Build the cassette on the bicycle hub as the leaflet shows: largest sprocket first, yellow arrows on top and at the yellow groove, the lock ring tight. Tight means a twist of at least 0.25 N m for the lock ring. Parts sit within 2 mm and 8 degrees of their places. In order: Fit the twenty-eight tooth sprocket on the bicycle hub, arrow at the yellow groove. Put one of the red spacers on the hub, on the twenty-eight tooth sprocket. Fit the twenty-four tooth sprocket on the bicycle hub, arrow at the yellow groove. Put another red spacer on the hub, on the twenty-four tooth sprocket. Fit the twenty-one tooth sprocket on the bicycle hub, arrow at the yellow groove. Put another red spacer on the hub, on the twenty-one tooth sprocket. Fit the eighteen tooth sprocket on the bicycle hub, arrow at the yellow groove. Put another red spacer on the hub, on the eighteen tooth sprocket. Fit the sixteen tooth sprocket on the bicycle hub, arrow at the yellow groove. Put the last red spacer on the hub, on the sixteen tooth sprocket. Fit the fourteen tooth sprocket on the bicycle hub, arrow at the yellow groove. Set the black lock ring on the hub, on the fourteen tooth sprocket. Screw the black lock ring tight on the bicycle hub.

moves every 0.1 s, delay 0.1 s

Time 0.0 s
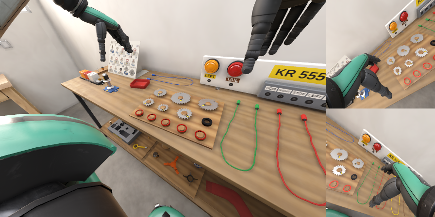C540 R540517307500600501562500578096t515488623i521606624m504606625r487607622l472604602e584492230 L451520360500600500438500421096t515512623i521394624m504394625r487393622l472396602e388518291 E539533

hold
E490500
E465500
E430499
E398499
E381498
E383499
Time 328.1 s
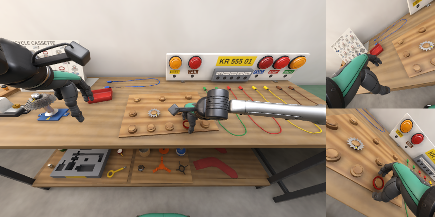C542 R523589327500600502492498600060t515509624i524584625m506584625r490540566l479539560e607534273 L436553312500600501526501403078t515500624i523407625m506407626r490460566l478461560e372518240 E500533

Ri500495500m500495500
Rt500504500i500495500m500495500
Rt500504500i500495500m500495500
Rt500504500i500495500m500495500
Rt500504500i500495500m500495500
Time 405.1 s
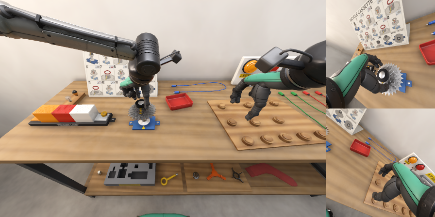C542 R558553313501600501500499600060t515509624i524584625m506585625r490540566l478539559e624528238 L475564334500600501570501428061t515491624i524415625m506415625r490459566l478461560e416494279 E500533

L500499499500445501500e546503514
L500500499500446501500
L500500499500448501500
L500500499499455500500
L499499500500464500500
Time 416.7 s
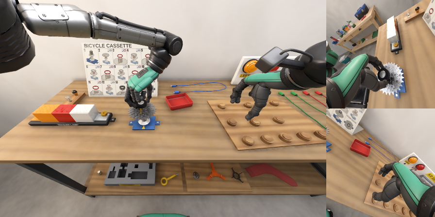C542 R558553313500600501500499600060t515509624i524584625m506585625r490540566l478539559e624528238 L475564334499600499590501543039t515479624i524425625m506425626r490460566l478461559e440499288 E500533

Lt502474492i499517496m500516494r500500497
Lt502473492m500516495l501500497
Lt502475493i498514497m500514496r500500497
Lt503471491i498516496m500515495r500500497l501500498
Lt503468488i497518495m500517494l500500498
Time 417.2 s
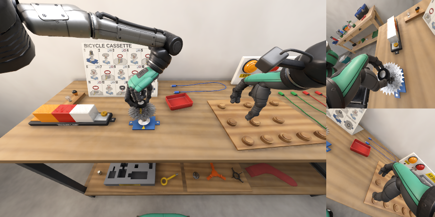C542 R558553313500600501500499600060t515509624i524584625m506585625r490540566l478539559e624528238 L475564334499600499590501543034t515477624i524428625m506428625r490460562l479461556e440499288 E500533

Lt504464486i498520494m499519493r500500497l500500498
L500500500500502500500l500500498
L500501500500510500500r500499497l500499498
L500503500500519500500t503473490i497516496m500516494l500499498
L500504500499530500500t504472489l500499498
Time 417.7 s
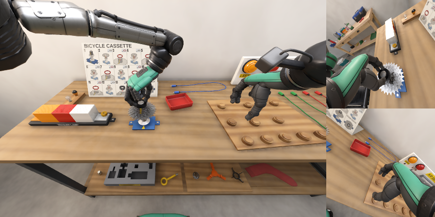C542 R558553313500600501500499600060t515509624i524584625m506585625r490540566l478539559e624528238 L475563334499600500594501535025t514471623i524433624m505429625r490459558l479460553e440499288 E500533

L500504500499537500500t504471488i498514496m500517493r499499498
L500504500499535500500e485489492
L500504499499527500500
L500504500499516500500r500498499l500499499
hold
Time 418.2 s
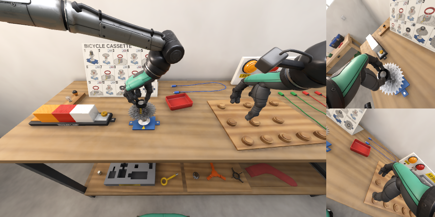C542 R558553313500600501500499600060t515509624i524584625m506585625r490540566l478539559e624528238 L475563334499600500599501484024t513471623i524433624m505429625r490458556l478459551e433494285 E500533

hold
L500504499499510500500
L500504499499520500500
L500504499499531500500
L500504499499536500500e475495490
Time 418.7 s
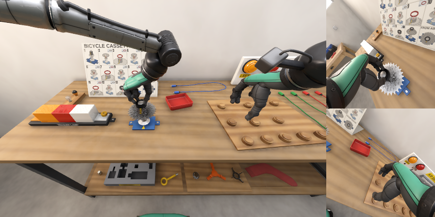C542 R558553313500600501500499600060t515509624i524584625m506585625r490540566l478539559e624528238 L475563334499600501594501465024t513471623i524433624m505429625r490457556l478458551e430493283 E500533

L500504499499535500500e475496489
L500504499499528500500
L500504499499516500500
hold
hold
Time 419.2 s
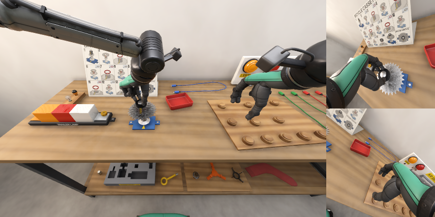C542 R558553313500600501500499600060t515509624i524584625m506585625r490540566l478539559e624528238 L475563334500600501569501428024t514471623i524433624m505429625r490457556l478458551e419491279 E500533

L501505499499510500500
L501505499499519500500
L500505499499523500500
L500505499499522501500e483503493
L501505499499515501500
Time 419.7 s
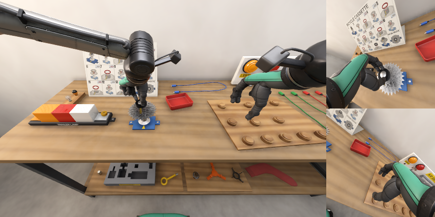C542 R558553313500600501500499600060t515509624i524584625m506585625r490540566l478539559e624528238 L475563334500600501551501414024t514471623i524433624m505429625r490457556l478458551e414492277 E500533

hold
hold
L501505499499509500500
L501505499499518500500
L501505499499523500500
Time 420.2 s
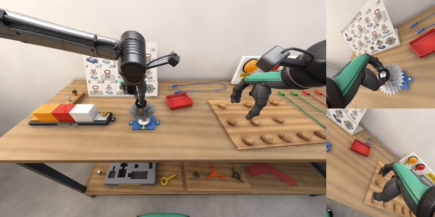C542 R558553313500600501500499600060t515509624i524584625m506585625r490540566l478539559e624528238 L475563334500600501537501407024t514471623i524433624m505429625r490457556l478458551e410492275 E500533

L501505499499523500500
L501505499499515500500
hold
hold
L502505499499510501500e494502497
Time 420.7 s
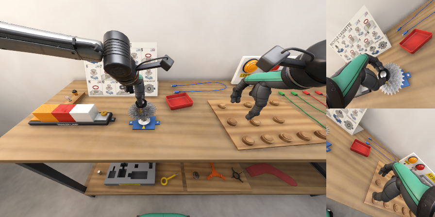C542 R558553313500600501500499600060t515509624i524584625m506585625r490540566l478539559e624528238 L474562334500600501514501401025t515471623i524433624m505430625r490457556l478458551e402496272 E500533

L502505499499519500500e487505493
L501505498499524500500
L501505498499523500500
L502505498500515500500
L502505498500507500500
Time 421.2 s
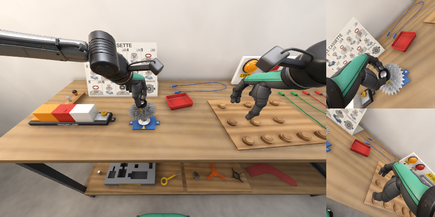C542 R558553313500600501500499600060t515509624i524584625m506585625r490540566l478539559e624528238 L474563334501600501485501401025t516471623i524433625m505430625r490457556l478458551e396499269 E500533

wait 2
Lt502472488
Lt501482494i499507498m501509496r500501502l500501501
Lt499503500i500494500m501496499r500503506l501502505
Lt499518501i500484500m501487500r500503509l501502508
Lt499522502i501482501m501485501
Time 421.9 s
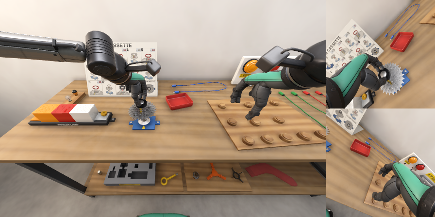C542 R558553313500600501500499600060t515509624i524584625m506585625r490540566l478539559e624528238 L474563334501600502482502402025t516471623i523432624m505429625r490458558l478459552e395499269 E500533

Lt499525501i501482501m501487501
Lt499513500i500494500m501495500r500500502l500500502
Lt500502500i500501500m500499500
Lt500497500m500501500
hold
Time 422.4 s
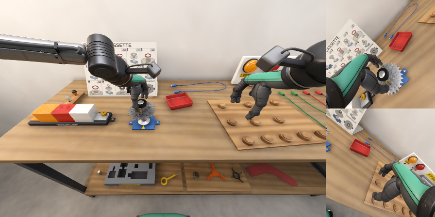C542 R558553313500600501500499600060t515509624i524584625m506585625r490540566l478539559e624528238 L475564333501600501481501402066t515495624i524414625m506414625r490460566l479461559e395500269 E500533

Lt500498500
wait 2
L500501500
L500502500
L500502500
hold
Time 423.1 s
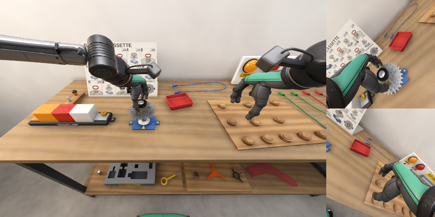C542 R558553313500600501500499600060t515509624i524584625m506585625r490540566l478539559e624528238 L475564333501600501481502402061t515491624i524416625m506415625r490460566l479461560e395500269 E500533

hold
hold
Lt500495500i500505500m500505500
hold
L500500500t500495500i500505500m500505500
Lt500496500i500505500m500505500
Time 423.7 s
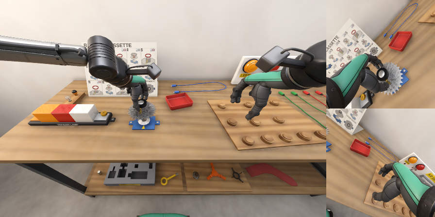C542 R558553313500600501500499600060t515509624i524584625m506585625r490540566l478539559e624528238 L475565333501600501481501402053t515487624i524420625m506419625r490460566l479461560e395500269 E500533

Lt500496500i500505500m500505500
Lt500496500i500505500m500505500
Lt500496500i500505500m500505500
Lt500496500i500502500m500505500
Lt500496500i500499500m500500499
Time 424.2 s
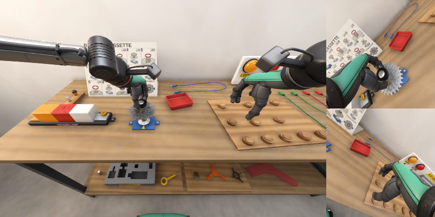C542 R558553313500600501500499600060t515509624i524584625m506585625r490540566l478539559e624528238 L475565333501600501481502402041t515482624i524426626m506425625r490460566l479461560e395500269 E500533

Lt500496500i500499500m500499500
Lt499500500i500501500m500501500
Lt500494499i499505499m500506499r500500499l500500499
Lt500494499i499506499r500500498l500500498
Lt501492498i499506499m500507498
L500500499t501491498i500506499r500499498l501500498
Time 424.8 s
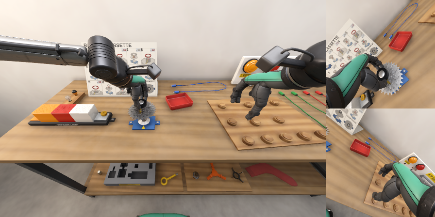C542 R558553313500600501500499600060t515509624i524584625m506585625r490540566l478539559e624528238 L475565333501600501481501402037t515479624i524426625m506426625r490460565l478461559e395500269 E500533

Lt501490498i500506499m500507498r500499498l501500498
Lt501489498i499507499r500499498
L500500499500505500500t501488498m500508498r500500498l500499498
L500500499500513500500
L500500499500520500500t501486498i499509499m499509498
L500500499500522500500t500486497r500499499
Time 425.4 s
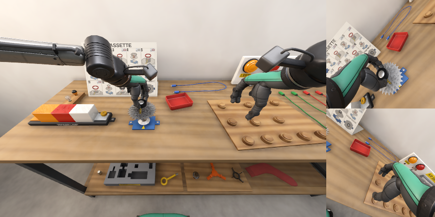C542 R558553313500600501500499600060t515509624i524584625m506585625r490540566l478539559e624528238 L475565333501600501470501404035t516477624i524427625m506427625r490459561l479460555e394501268 E500533

L500500500500518500500t498485496i499509498m500510497l500500499e493506496
Lt497484496r500499499
L500500500500503500500t496483495i499509498r500500499
Lt495481495m501509498
hold
L499500500499505500500t494479494i499510498m501510497r500500499l500500499
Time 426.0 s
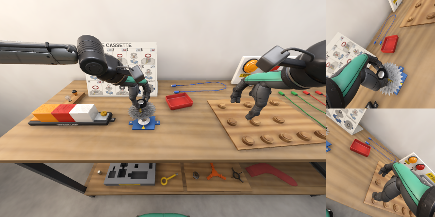C542 R558553313500600501500499600060t515509624i524584625m506585625r490540566l478539559e624528238 L475564333501600501452502412033t519476624i523429625m505428625r490458560l478460554e391504267 E500533

L500500500499514500500
L500500500499520500500t494477493i499511497m500512496r499499498
L499500500500523500500
L499500500500519500500t492475491m501513496l500499499
Lt491474491i499511497
